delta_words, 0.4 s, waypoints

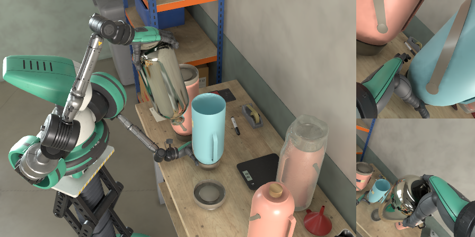R -101 681 1042, 26 96 11, 77 -28 57, 96, tips 16 -18 120, 21 115 118, 3 112 122, -12 112 119, -28 110 98. L 66 1440 1326, 92 22 -33, -34 -1 -94, 96, tips 15 36 106, 21 -130 107, 4 -130 108, -13 -131 104, -31 -125 83. Camera 2393, -3 67 74, 100 4 0

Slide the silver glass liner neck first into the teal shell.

R right 22 down 17 away 65 tipnear 1 ccw 8 tipright 2t498527505i496475506m504485502r500500500l500500499 L right 10 near 3 cw 1t500500500i500506505m500506505r500506505l501504505
